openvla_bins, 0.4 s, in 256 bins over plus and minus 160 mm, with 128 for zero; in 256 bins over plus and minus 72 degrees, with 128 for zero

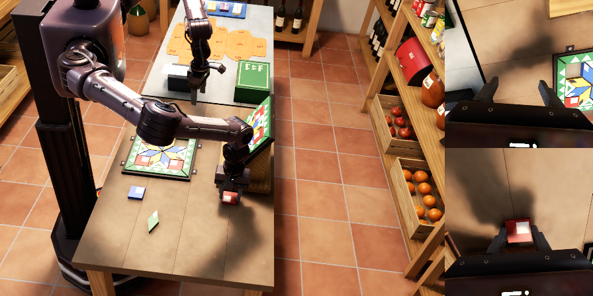R 26 162 1389, -8 74 67, -99 -15 5, 48. L -95 -206 1628, -8 73 68, -34 62 -71, 80. Base. Camera 1073, 7 -74 -67

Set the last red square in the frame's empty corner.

128 121 122 128 128 128 96 128 128 128 128 128 128 186 128 128 128
